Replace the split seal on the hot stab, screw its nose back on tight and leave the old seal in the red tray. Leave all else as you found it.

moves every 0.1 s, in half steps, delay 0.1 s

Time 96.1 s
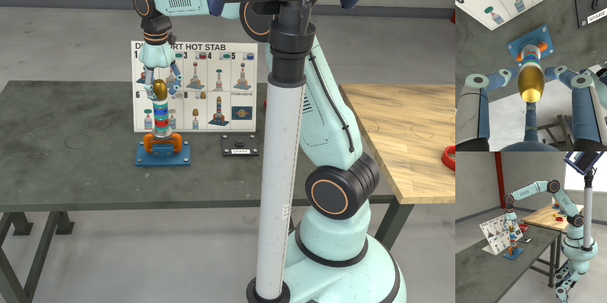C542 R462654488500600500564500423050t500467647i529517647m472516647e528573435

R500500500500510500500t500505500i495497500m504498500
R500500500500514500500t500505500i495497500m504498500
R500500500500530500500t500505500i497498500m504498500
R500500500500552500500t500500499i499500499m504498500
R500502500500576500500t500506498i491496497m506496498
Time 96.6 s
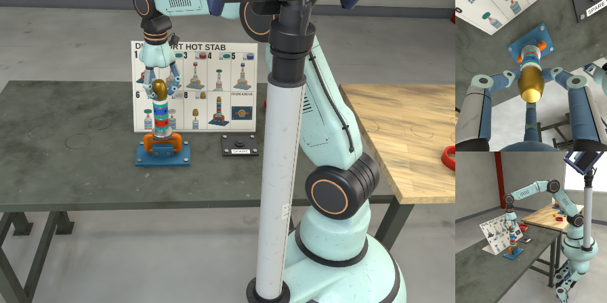C542 R462654488500600500548500412038t500473647i524513648m477514647e528573435

R500500500500596500500t500517493i478488489m518489490
R500500500500606500500t500524489i470484482m526483483
R500500500500608500500t500526487i468483480m529482481
R500498500500610500500t500528486i466481477m531481479
R500498500500610500500t500529485i465480476m532480477
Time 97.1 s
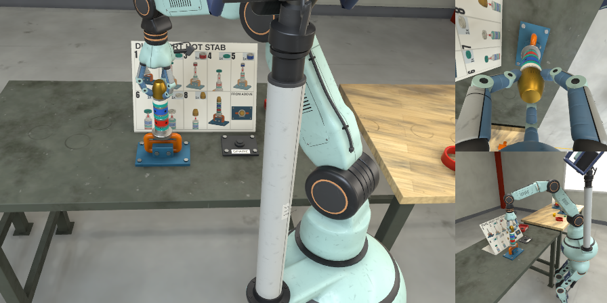C542 R462654488500600500457500410034t500475646i522512646m479513646e528573435

R501498498500608500500
R501498498500608500500t500528485
R500498500500610500500
R500498500500610500500
R501498498500610500500
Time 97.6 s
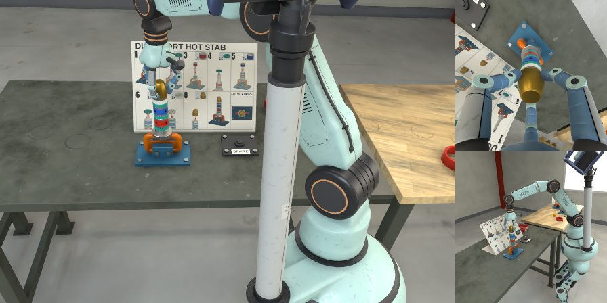C542 R462654488500600500400500491034t500475646i521512646m479513646e528573435

R501498498500608500500
R501498498500610500500
R501498498500610500500
R501498498500610500500
R501496498500608500500
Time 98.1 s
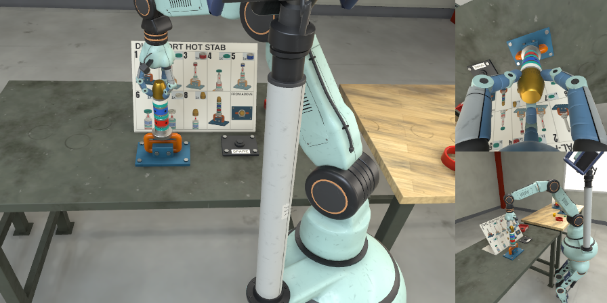C542 R462654488500600500434500575034t500475646i521513646m479513646e528573435

R501496498500608500500
R501496498500608500500
R501496498500610500500
R501496498500610500500
R501496498500610500500
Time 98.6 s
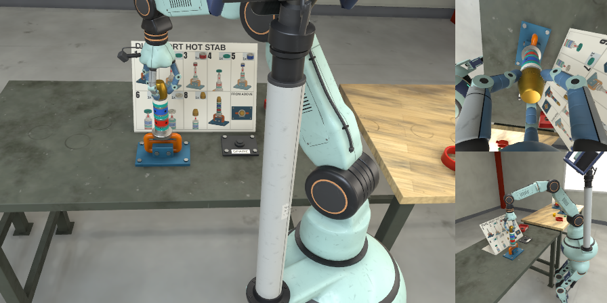C542 R462654488500600500530500595034t500475646i521513646m479513646e528573435

R501496498500610500500
R501496498500608500500
R501496498500608500500
R501496498500608500500
R501496498500606500500
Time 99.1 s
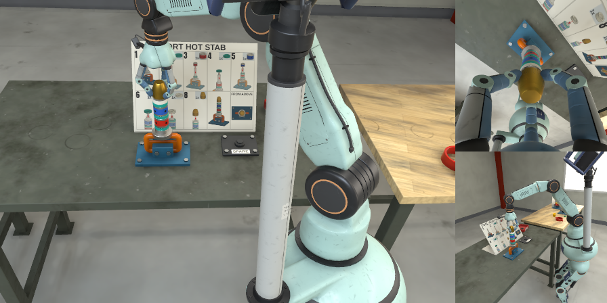C542 R462654488500600500598500522034t500475646i522512646m479513646e528573435

R500496500500584500500
R500496500500562500500
R501496498500534500500t500526487i469481479m530480479
Rt500520491i475484486m523484486
hold
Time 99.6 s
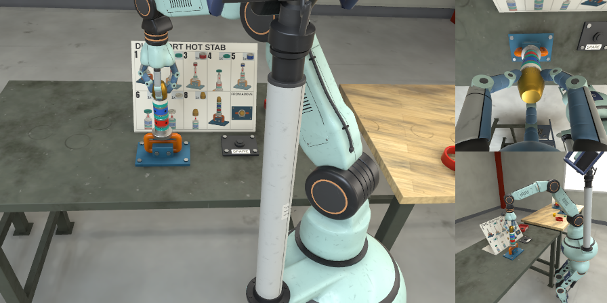C542 R462654488500600500589500454034t500475646i522512646m479513646e528573435

Rt500523489i472483483m527482483
Rt500521491i475485486m523484486
hold
R500494500
R499494498
Rt500522490i473484484m525483484
Rt500525488i470482481m528482481
Rt500528486i467480478m531480478
Rt500529485i466480476m532479477
R501500498
hold
hold
hold
R500500500
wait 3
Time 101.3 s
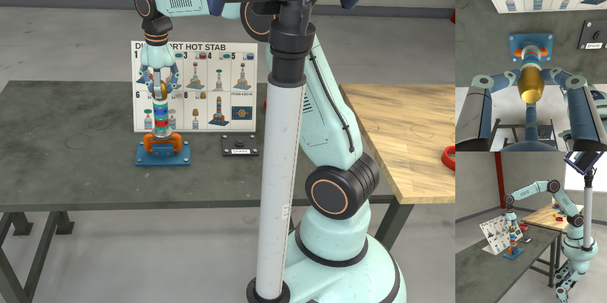C542 R462654488499600500589500454034t500475646i522512646m479512646e528573435

R501496498500498500500t500521491i475485486m524484486
R501494498500496500500t500506498i492495497m508495497
R499494498500492500500t500499500i501501500m499501500
R499496498500484500500t500497500i503501500m498502500
R500496500500468500500t500495500i505502500m496503500
R500498500500450500500t500494500i505503499m495503500
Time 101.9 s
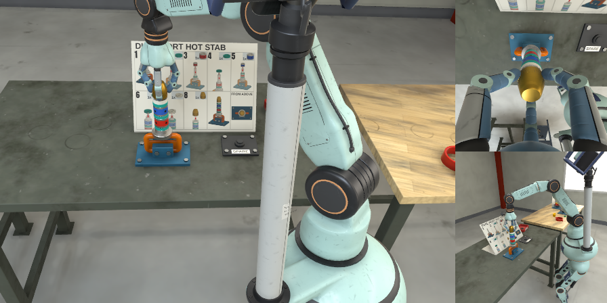C542 R462654488499600500592500460039t500472647i524514647m477513646e528572434

R500500500500424500500t500497500
R500502500500402500500i501501500
R500500500500394500500
R500500500500392500500
R500500500500390500500
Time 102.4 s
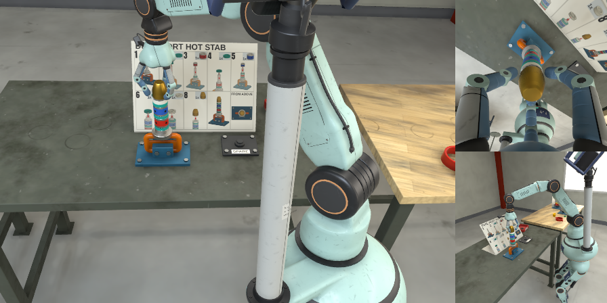C542 R462653488500600500590500544049t500467647i528516647m472516647e528572434

R502500501500392500500
R500500500500394500500
R500500500500392500500
R500500500500390500500
R500500500500390500500
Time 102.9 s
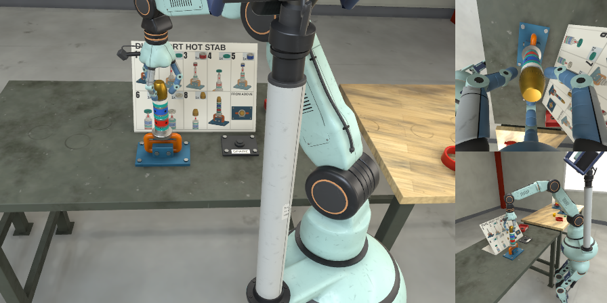C542 R462654488499600500507500600049t500467647i528516647m472516647e528572434

R500500500500392500500
R500500500500390500500
R500500500500392500500
R500500500501392498500
R500500500501392498500
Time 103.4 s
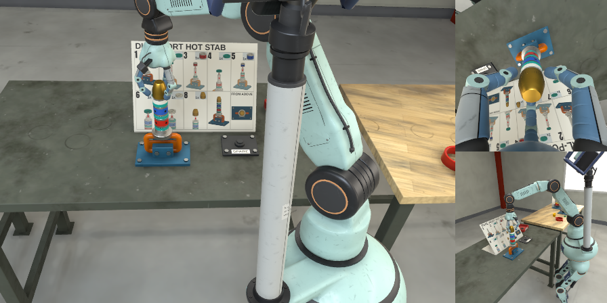C542 R462654488499600500424499565049t500467647i528516647m472516647e528572434

R500500500500390500500
R500500500498390499500
R500500500500392500500
R500500500500392500500
R500500500500392500500
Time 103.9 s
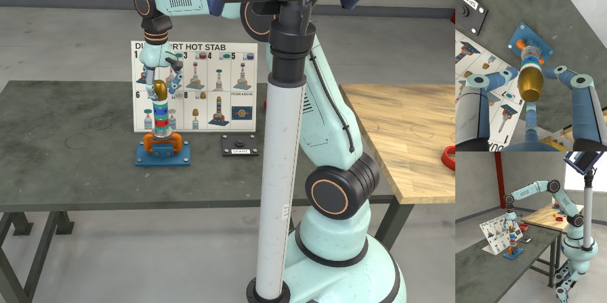C542 R462654488500600500409500458049t500467647i528516647m472516647e528572434

R500500500500392500500
R500500500500394500500
R500500500500392500500
R500500500500390500500
R500500500500392500500
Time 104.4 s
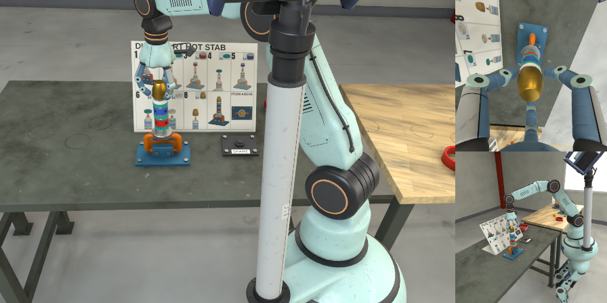C542 R462654488500600500490500401049t500467647i528516647m472516647e528572435

R500500500500396500500
R500500500500414500500
R500500500500438500500
R500500500500466500500
hold
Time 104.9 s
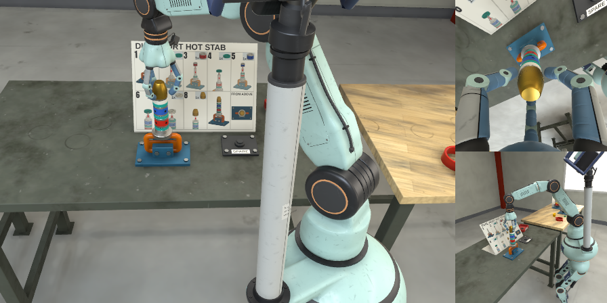C542 R462654488500600500560500420049t500467647i528516647m472516647e528573435

hold
hold
hold
R500502500
hold
R499502502
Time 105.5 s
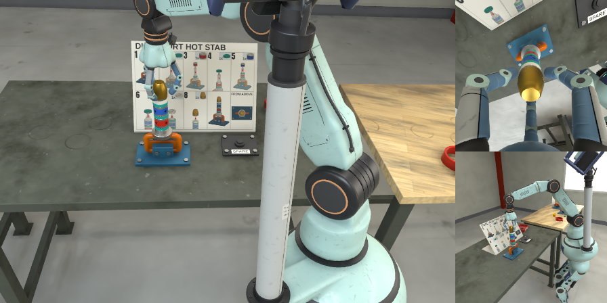C542 R462654488500600500564500423049t500467647i528516647m472516647e528573435

hold
hold
hold
R501500498500502500500t500505500i495497500m504497500
R500500500500504500500
R500500500500508500500t500505500i495497500m504498500
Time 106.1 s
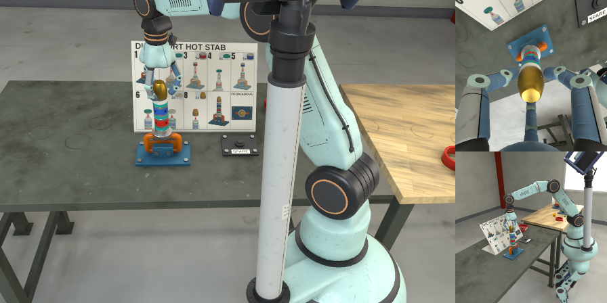C542 R462654488500600500563500422042t500471647i525514647m475514647e528573435

R500502500500516500500t500505500i495497500m504498500
R500502500500532500500t500501500i499500500m504498500
R500500500500550500500m501499500
R500500500500576500500t500512495i485492493m513492494
R500500500500598500500t500521491i474486486m522486487
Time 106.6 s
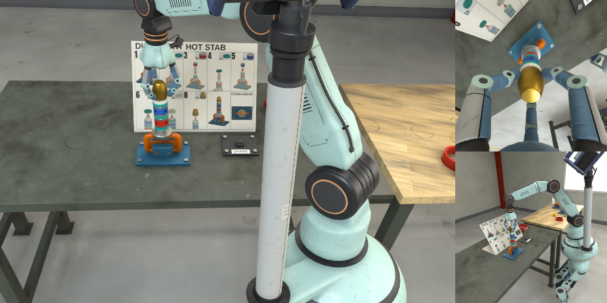C542 R462654488500600500527500404037t500473647i523513647m478514647e528573435

R500500500500606500500t500524489i471484483m526484484
R500498500500608500500t500526488i469483481m528482482
R500498500500610500500t500528486i467481478m531481479
R500498500500610500500t500529485i466480476m533480477
R500498500500610500500
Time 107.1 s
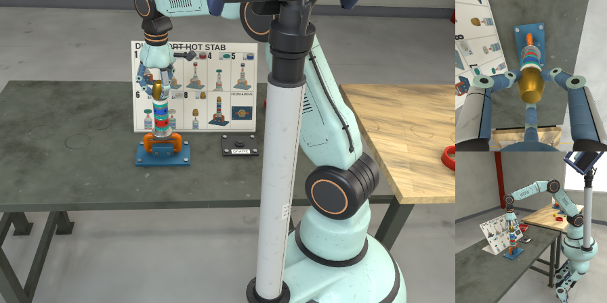C542 R462654488500600500440500420034t500475646i521513646m478513646e528573435

R500498500500610500500
R500498500500608500500
R500498500500610500500
R500498500500610500500
R501498498500610500500
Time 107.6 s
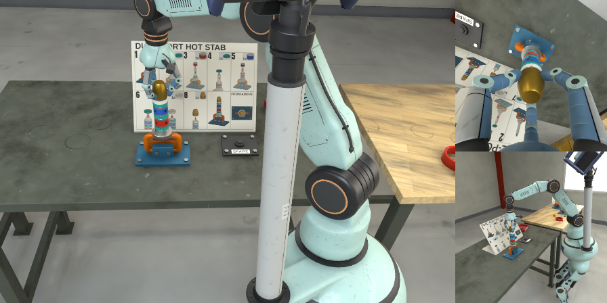C542 R462654488500600500401500511034t500475646i521513646m478513646e528573435

R501498498500610500500
R500498500500610500500
R500498500500608500500
R501498498500610500500
R501498498500610500500
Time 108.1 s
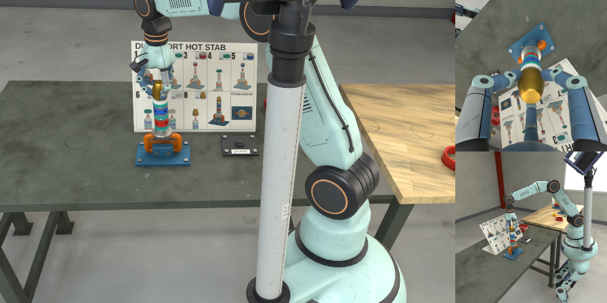C542 R462655488500600500469500595034t500475646i521513646m478513646e528573435

R500496500500610500500
R500496500500608500500
R501496498500608500500
R501496498500610500500t500528485i467478476
R501496498500608500500
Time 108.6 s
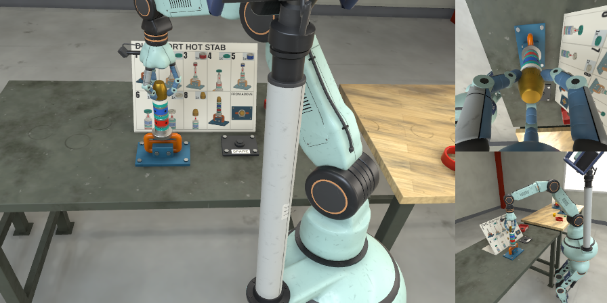C542 R462655488500600500566501575034t500475646i522513646m479513646e528573435

R501496498500610500500
R501496498501610498500
R500496500501610498500
R500496500500604500500
R501496498502584501500
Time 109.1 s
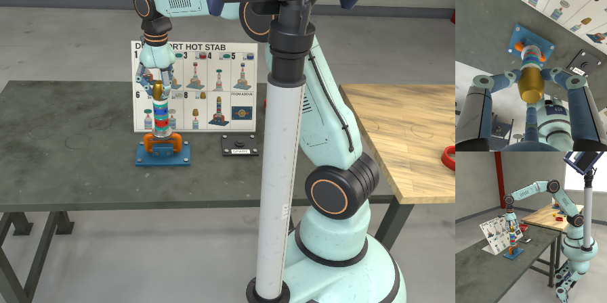C542 R462655488500600500598500482034t500475646i522512646m479513646e528573435

R500496500500562500500
R500496500500534500500t500526487i468481479m529480480
R500496500500512500500t500520491i474485486m522484487
hold
Rt500522490i473483484m524483485
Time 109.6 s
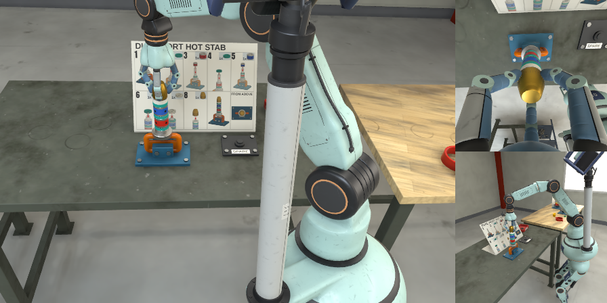C542 R462655488500600500589500454034t500475646i522513647m478513646e528573435

Rt500525488i470481481m528481482
Rt500527486i467480478m531480479
R501494498t500522490i473483484m525483485
Rt500520491i475484485m523484486
Rt500523489i472482482m526482483
Rt500526487i469481479m529481480
Rt500529485i466479476m532479477
hold
Rt500515494i481488491m518489491
R501494498500498500500t500499500i500500501m500500501
R501494498500494500500t500498500i502501500m498501500
R500496500500488500500t500496500i503502500m497502500
R500500500500478500500t500495500i505503499m495503499
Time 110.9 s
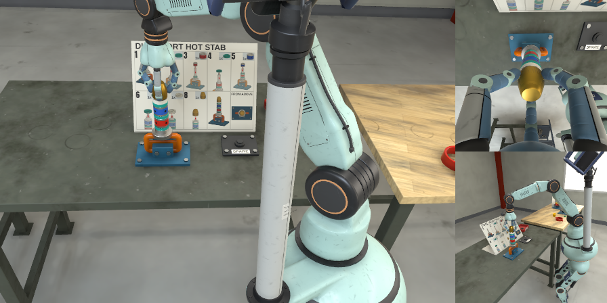C542 R462654488500600500590500457039t500472647i524514648m477514647e528572435

R500502500500460500500i505503499m495503500
R500502500500436500500i503502499m497502500
R500500500500412500500
R500500500500398500500
R500500500500392500500
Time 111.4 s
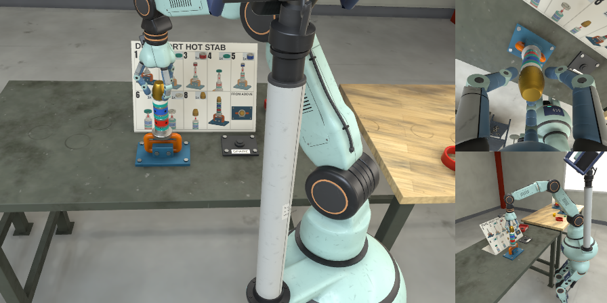C542 R462654488500600500599500514049t500467647i529517646m472517647e528573435

R500500500500392500500
R500500500500392500500
R500500500500390500500
R500500500500392500500
R500500500498390499500
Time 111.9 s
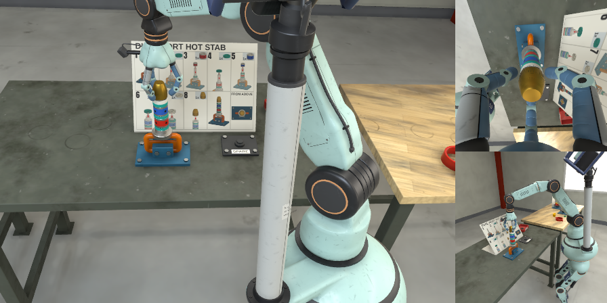C542 R462654488500600500538500592049t500467647i529517646m472517647e528572434

R500500500498390499500
R500500500500390500500
R500500500500394500500
R500500500500390500500
R500500500500392500500
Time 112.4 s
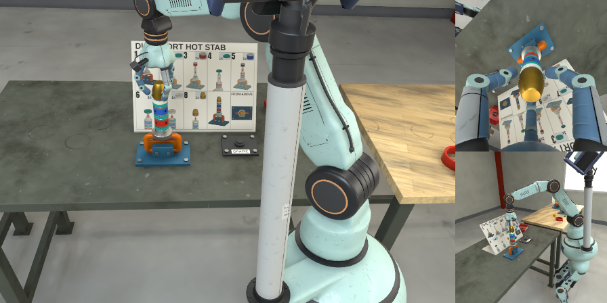C542 R462654488500600500432500573049t500467647i529517646m472517647e528573435

R500500500500390500500
R500500500500392500500
R500500500500392500500
R500500500500390500500
R500500500500390500500
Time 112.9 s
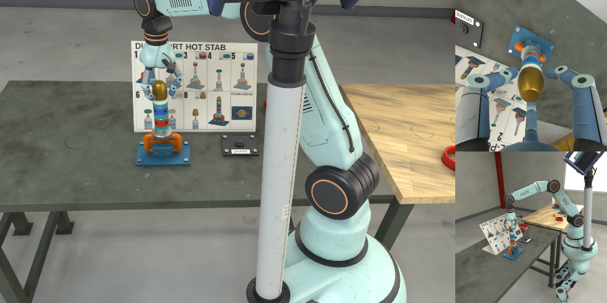C542 R462654488500600500402500479049t500467647i529517646m472517647e528573435

R500500500500390500500
R500500500500390500500
R500500500500392500500
R500500500500392500500
R500500500500392500500
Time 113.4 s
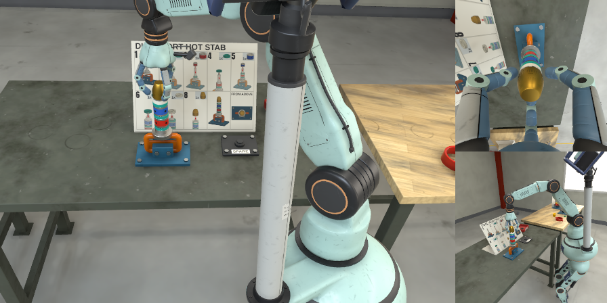C542 R462654488500600500469500405049t500467647i529517646m472517647e528573435

R500500500500390500500
R500500500500392500500
R500500500500404500500
R500500500500426500500
R500500500500454500500
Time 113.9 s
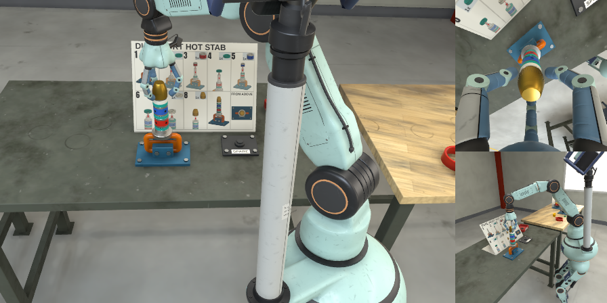C542 R462654488500600500552500415049t500467647i529517646m472517647e528573435

R500500500500480500500
hold
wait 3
R500502500
hold
R500502500
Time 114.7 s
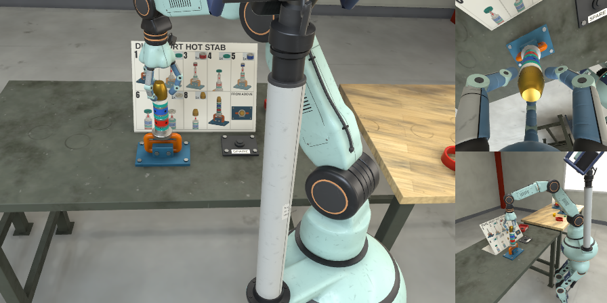C542 R462654488500600500564500423049t500467647i529517646m472517647e528573435

hold
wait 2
R500500500500502500500t500506499i496498500m504497500
R500500500500504500500
R500502500500508500500t500505500m504497500
R502502501500514500500t500504500i497498500m504497500
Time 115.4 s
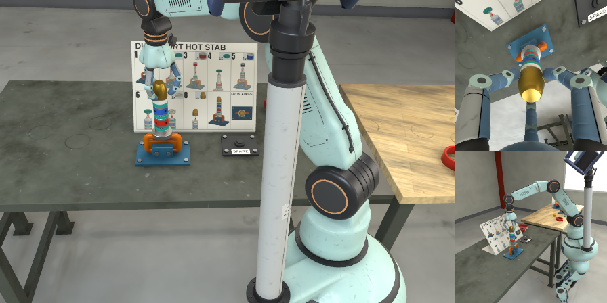C542 R462655488500600500561500421041t500472646i525515646m476514647e528573435

R502500501500530500500t500499500i497498500m504498500
R500500500500552500500i497498500m501500500
R500500500500578500500t500502499i499500500m501499499
R500500500502598501500t500514496i487493495m513490494
R500500500502606501500t500523491i476487487m525483486
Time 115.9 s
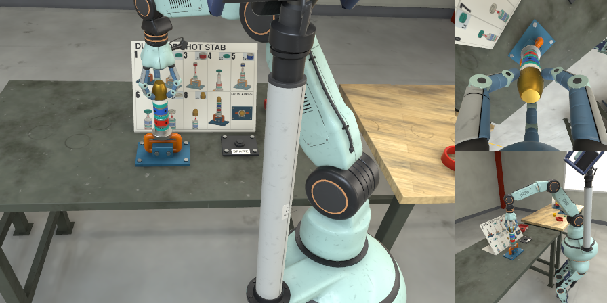C542 R462655488500600500506500400037t500473646i523513646m478514646e528573435

R500500500500606500500t500529485i467482478m534478476
R500498500500608500500
R500498500500608500500
R500498500500610500500
R500498500500610500500
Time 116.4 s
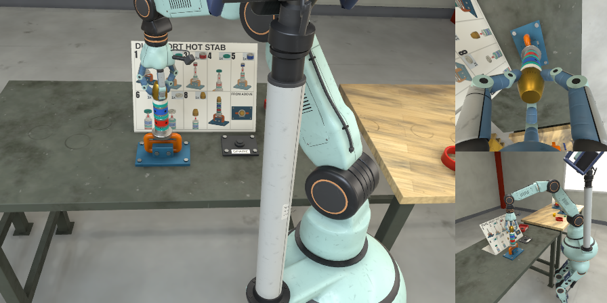C542 R462655488500600500418500443034t500475646i522512646m479513646e528573435

R501498498500608500500
R501498498500608500500
R501498498500610500500
R501498498500608500500
R501498498500608500500
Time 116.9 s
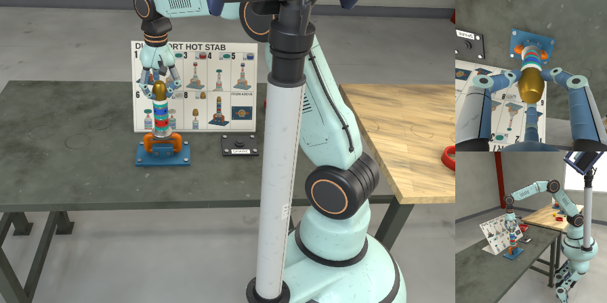C542 R462655488500600500409500542034t500475646i522513646m479514646e528573435

R500496500500610500500m532477476
R500496500500610500500
R501496498500608500500
R501496498500608500500
R501496498500608500500
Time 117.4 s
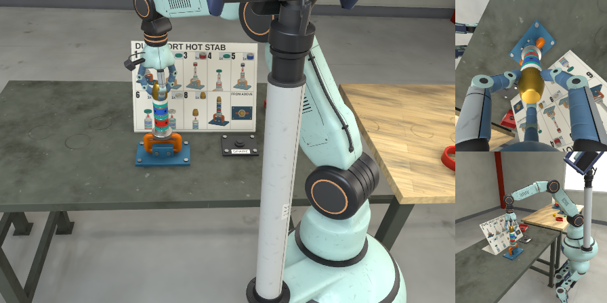C542 R462655488500600500490500599034t500475646i522513646m479513646e528573435

R501496498502608501500
R501496498502608501500
R501496498500610500500
R500496500500610500500
R500496500500608500500
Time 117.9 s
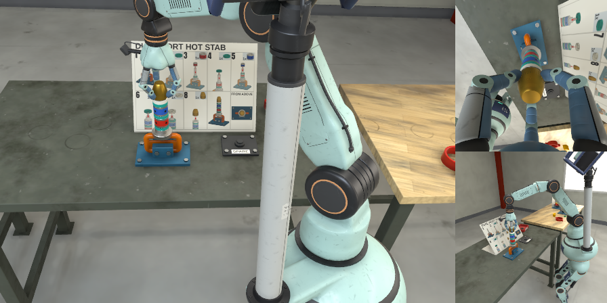C542 R462655488500600500580500560034t500475646i522513646m479513646e528573435

R501496498502608501500
R501496498502608501500
R500496500500606500500
R500496500500588500500
R500496500500562500500
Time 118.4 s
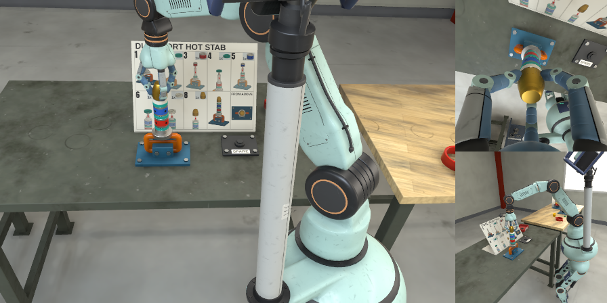C542 R462655488500600500597500474034t500475646i522513646m479513646e528573435

R500496500500532500500t500525488i470484481m529477479
R500496500500510500500t500519491i477488487m522481485
hold
Rt500521491i475487486m525480484
Rt500517493i479489489m521485488
R500496500500498500500t500506498i493496497m507494497
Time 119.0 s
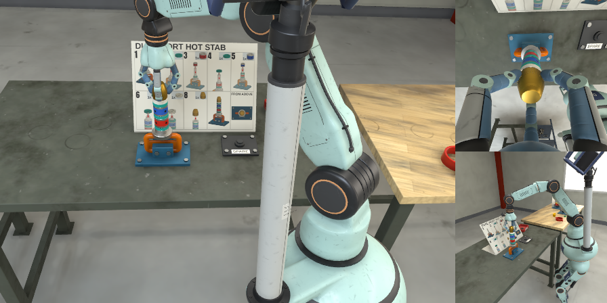C542 R462655488500600500589500455034t500475646i521513646m478513646e528573435

R500498500500496500500t500499500i501500500m499501500
R501498498500492500500t500497500i503501500m498501500
R501498498500486500500t500496500i504502500m497502500
R500500500500468500500
R500502500500450500500m497502500
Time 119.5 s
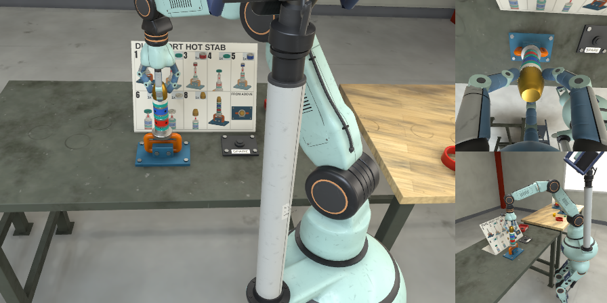C542 R462655488500600500595500468043t500470646i525515646m475515647e528573435

R500502500500426500500t500499500i502501500m497501500
R500500500500406500500t500499500
R500500500500396500500t500498500
R500500500500396500500
R500500500500396500500i501500501
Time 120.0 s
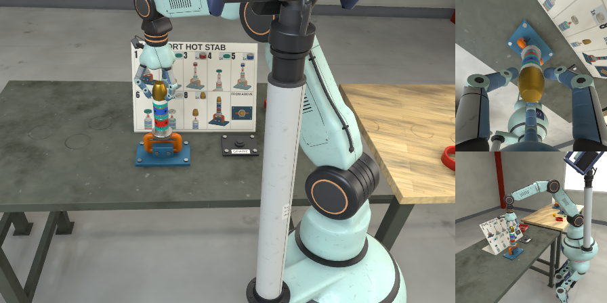C542 R462655488500600500591500542048t500468646i527516646m472516647e528573435

R500500500500394500500
R500500500500396500500
R500500500500398500500
R500500500500398500500
R500500500498396499500
